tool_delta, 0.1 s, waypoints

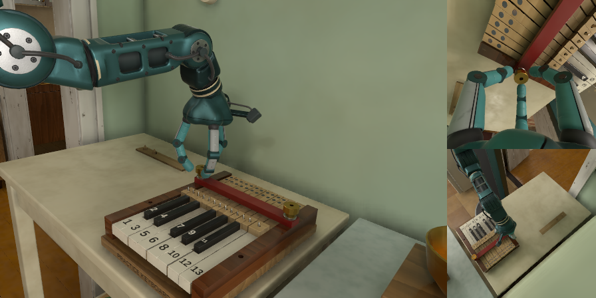R -28 268 644, -6 100 -8, -62 -10 -77, 34, tips 0 -26 152, 22 13 152, -21 12 152. Base. Camera 358, 2 33 94, 100 -6 0

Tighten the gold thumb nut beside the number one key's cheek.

R500501501499501499504t500499500i501501500m499501500 B500500500
